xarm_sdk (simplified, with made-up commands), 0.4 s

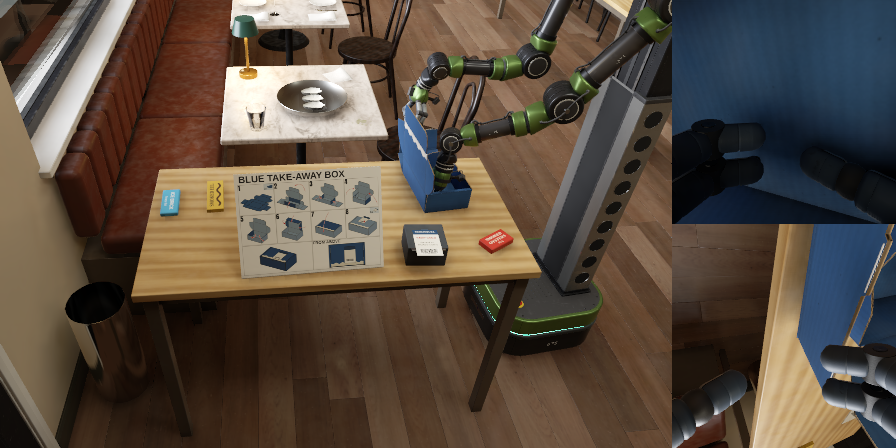R 579 -241 122, 35 41 -85, -16 91 37, 44, tips 0 -31 129, 12 30 131, -12 30 131. L 578 25 9, 3 -45 -89, 24 87 -43, 20, tips 0 18 127, 12 -19 131, -12 -19 130. Base. Camera 1266 1472 1173, -18 -74 -65, -98 21 3
right.set_servo_cartesian([578.8, -241.0, 121.5, 156.3, 22.5, -179.4])
right.set_gripper_position(293)
right.move_thumb(0.0, -30.8, 129.3)
right.move_index(11.5, 29.6, 130.8)
right.move_middle(-11.5, 30.0, 130.7)
left.set_servo_cartesian([578.0, 24.7, 8.7, -154.4, 7.9, 168.1])
left.set_gripper_position(136)
left.move_thumb(0.0, 18.0, 126.9)
left.move_index(11.5, -19.4, 130.6)
left.move_middle(-11.5, -19.1, 130.2)
base.move(0.0, 0.0, 0.0)

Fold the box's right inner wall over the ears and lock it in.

right.set_servo_cartesian([573.8, -213.6, 74.4, 140.1, 23.5, -179.5])
right.set_gripper_position(295)
right.move_thumb(0.0, -30.3, 128.8)
right.move_index(11.5, 29.2, 130.7)
right.move_middle(-11.5, 30.1, 130.6)
left.set_servo_cartesian([575.4, 24.3, -4.0, -153.6, 7.7, 168.0])
left.set_gripper_position(307)
left.move_thumb(0.0, 43.4, 136.8)
left.move_index(11.5, -19.7, 130.1)
left.move_middle(-11.5, -20.1, 130.1)
base.move(-0.1, 0.0, 0.0)
